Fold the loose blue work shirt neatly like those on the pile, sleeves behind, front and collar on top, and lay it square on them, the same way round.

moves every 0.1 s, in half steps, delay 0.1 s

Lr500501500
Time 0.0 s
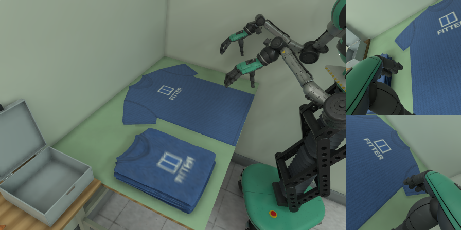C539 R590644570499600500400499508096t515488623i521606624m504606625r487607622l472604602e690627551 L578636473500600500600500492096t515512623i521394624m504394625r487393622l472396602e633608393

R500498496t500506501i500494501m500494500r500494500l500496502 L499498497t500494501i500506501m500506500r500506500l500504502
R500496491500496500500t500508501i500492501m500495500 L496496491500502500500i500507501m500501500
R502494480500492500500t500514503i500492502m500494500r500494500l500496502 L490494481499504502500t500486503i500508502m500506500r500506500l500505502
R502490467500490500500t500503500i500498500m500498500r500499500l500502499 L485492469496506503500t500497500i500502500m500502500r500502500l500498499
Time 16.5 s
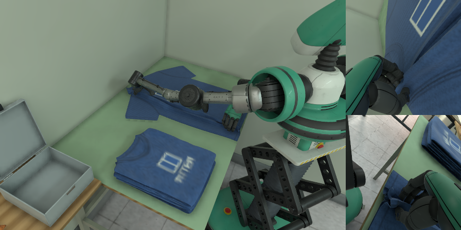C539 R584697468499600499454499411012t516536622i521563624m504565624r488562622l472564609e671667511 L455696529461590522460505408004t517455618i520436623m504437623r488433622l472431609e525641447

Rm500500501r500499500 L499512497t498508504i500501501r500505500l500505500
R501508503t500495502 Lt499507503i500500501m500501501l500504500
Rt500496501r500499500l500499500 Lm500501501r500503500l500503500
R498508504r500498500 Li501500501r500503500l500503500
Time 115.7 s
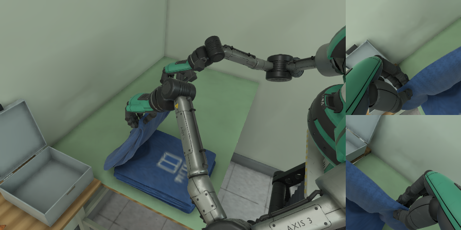C539 R500623425485599495406487532004t516532625i521550626m504551625r487548622l472549610e605605453 L481623385494599514585512448002t519458622i524440627m505443626r488448622l473448609e527606288

R536526484499500497500 L536526484497500496500
R535526483499500497500 L535526483497500496500
R534528484498500495500 L535528483497500496500e512504474
R534530484498498495500 L535528483498502495500
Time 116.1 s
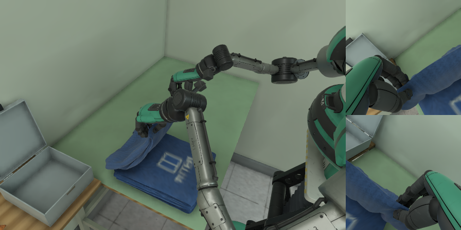C539 R508628422487599495406489533004t516532625i521550626m504551625r487548622l472549610e611607453 L489629381496599513585510448002t519458622i524440626m505443626r488448622l473448609e531608283

R534528484497498496500e526502507 L534528484
R534530484497500496500 L534530484499500497500
R534530484497500496500 L534530484497500496500
R532530483498500495500 L532530483497500496500
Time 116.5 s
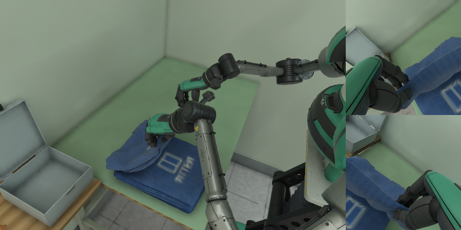C539 R515635418490599493406493532004t516532625i521550626m504551625r487548622l472549610e616609454 L496635378499599512585507447002t519458622i524440626m505443626r488448622l473448609e534610278

R531530485 L531532485497500496500
R531532485499500497500 L531532485497500496500
R531534485497498496500 L531532485498502495500
R528534486497498496500 L530534487
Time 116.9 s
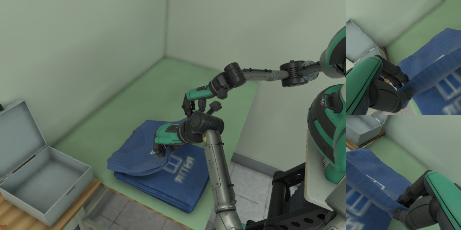C539 R522642415492599492405495532004t516532625i521550626m504551625r487548622l472549610e622610454 L503642375501599510585504447002t519458622i524440626m505443626r488448622l473448609e537611274

R527534488497500496500t503536484 L529534489499500497500
R527536488498500495500 L528536486497500496500m500511495
R527538488 L526536487497500496500
R526538487497500496500 L526538487497500496500t500475488l500501500
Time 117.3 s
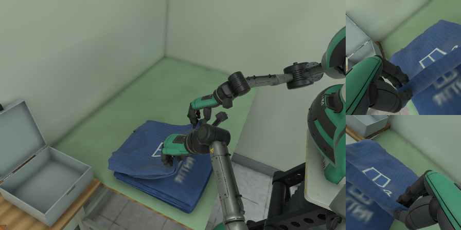C539 R528650412496599491405499531004t516532625i521550626m504551625r487548622l472549610e626612453 L509650372504599509585501447002t519458622i524440626m505443626r488448622l473448609e541612270

R525538488497500496500 L525538488498500495500r500502499
R525538488498500495500 L525540488498500495500
R524540490 L522540489
R522540489499500497500 L522540489499500497500
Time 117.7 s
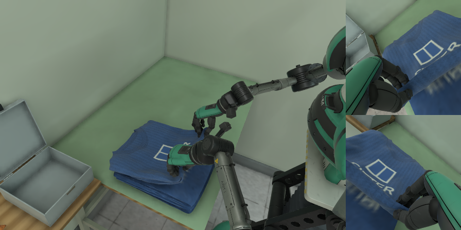C539 R533658410499599489405502531004t516532625i521550626m504551625r487548622l472549610e631613452 L514658369507599508585498447002t519458623i524440626m505443626r487449622l473449609e545614268

R519538490 L521538491
R518538492499498497500 L519536490498500499500e509500491
R515532494 L516530493498500499500
R512524495 L510524494
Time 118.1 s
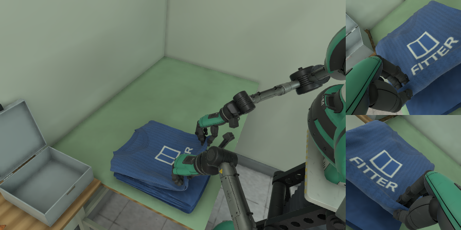C539 R538666408500599489405504531004t516532625i521550626m504551625r487548622l472549610e634614451 L518666367508599507585497447002t519458623i524440626m505443626r487449622l473449609e548615266

R506516497 L506518497
R504510497 L504510497
hold
hold
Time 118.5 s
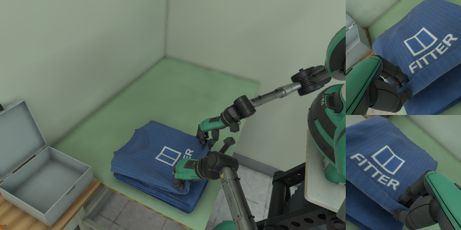C539 R539670407500599489405504531004t516532625i521550626m504551625r487548622l472549610e635615450 L519670367509599507584496447002t519458623i524440626m505443626r487449622l473449609e549615265

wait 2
R503502499 L503502499
R504506497498500499500 L505504498
R506510497e500498504 L506510497499502497500
R508514498 L506514497
R508516498 L509516496
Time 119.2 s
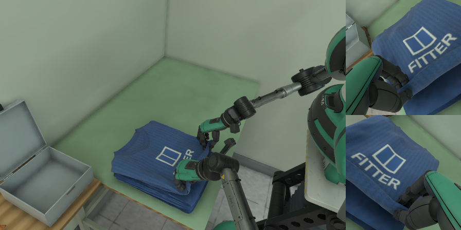C539 R539671407501599488405504531004t516532625i521550626m504551625r487548622l472549610e636615450 L520671367510599507584496446002t519458623i524440626m505443626r487449622l473449609e549615265

R509516496499500497500 L511516497
R510516494 L509516496499500497500
R510516494498500499500 L510516494
R510516494 L510516494
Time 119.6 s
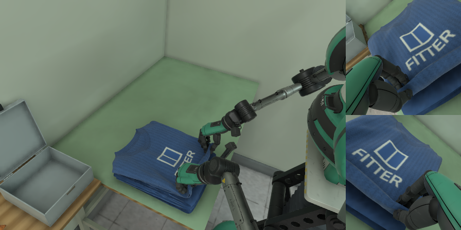C539 R541674406502599488405505531004t516532625i521550626m504551625r487548622l472549610e637615450 L522674366511599507584495446002t519459623i524441626m505443626r487449622l473449609e551616265

R512518495 L510516494
R512516495 L512516495
R509514496 L511516497
R506512497 L507514495
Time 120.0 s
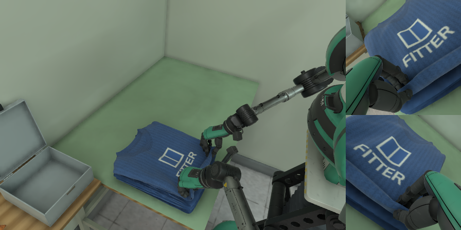C539 R543678405501599487405505531004t516532625i521550626m504551625r487548622l472549610e638616449 L524678365511599507584494446002t519459623i524441626m505443626r487449622l473449609e552616264

R505510498 L505510496i496520492
Lm500511495
hold
Li499520492r500502500
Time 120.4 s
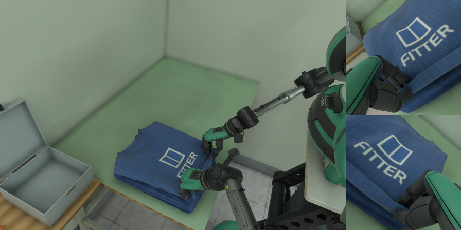C539 R544680404501599487405505531004t516531625i521550626m504551625r487548622l472549610e639616448 L525679365511599507584495446002t518459623i521441626m504444626r487449622l473449609e553617264

Lt501473487
L502506496
hold
Lm501511495
R503500499t502532487i498485493m501496497r500502501l499503501 L502504496t499477489i497516493m501507496r500499500l499497501
R503498499t500510496i500504500m500512501r499513502l497514503 L504502497t497498498i498499498m500493499r499485501l495485503
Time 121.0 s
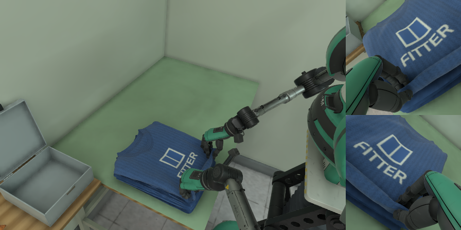C539 R544680404501599487405505531004t516531625i521550626m504551625r487548622l472549610e639616448 L525679365511599507584495446002t519460623i523442626m504444626r487449622l473449609e553617264

R504496497t499485500i500528502m500526502r499530501l498530502 L505498496t496523502i498481500m500480500r500475501l498471502
R504494497t498475500i499534500m500529501r499534500l501532499 L505496496t496532502i499476500m500477500r500473500l500472500
R504492497t499470500i498530498m501524500r501523498 L504494497t497535500i499473499m500478500r502479498l502481498
R504492497t500484499i498515497m501520497 L503494499t499518499i500486499m500480498r502484497l502490498
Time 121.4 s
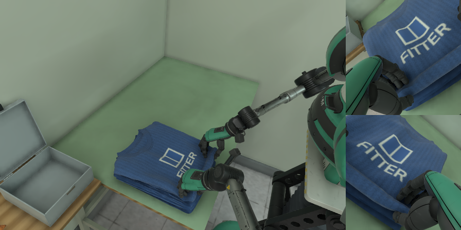C539 R545679404502599487405506531035t515522625i522572628m504572626r486574624l469575612e639616449 L526679364511599506584494446034t516476625i521427626m504428626r487428623l470424612e553616263

R505494498t500496499i499504499m500508499r501504499l502506499 L504494497t500505499i500495499m500485498r502487498l502493498
R505498498m500502500l501504499 L505496498i500501500m500495499r500495500
R506498497m499497501 L506498497m500503501r499500501l501498499
R506498497m500497501l500502499 L508498498m500506501r499503501
